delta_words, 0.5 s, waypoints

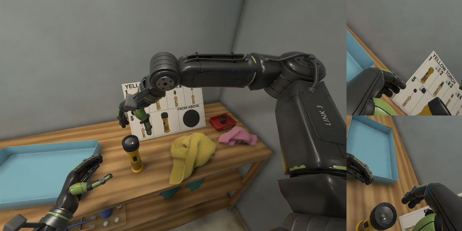R -121 306 327, 0 100 1, -91 0 42, 80, tips 15 -1 124, 23 94 126, 6 95 126, -10 41 65, -21 39 59. L -237 415 252, 75 0 66, 66 0 -75, 80, tips 15 1 125, 21 -94 125, 4 -94 125, -12 -95 122, -27 -96 106. Base. Head -22 38. Camera 554, 0 62 79, 100 0 0

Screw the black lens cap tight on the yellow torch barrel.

R right 45 up 33 away 1 cw 9 open 1t500499500i500500500m501500500r500500500l500500500 L right 1 tipaway 0 open 1t500500500i500500500m500500500r500500500l500500500 B500500500
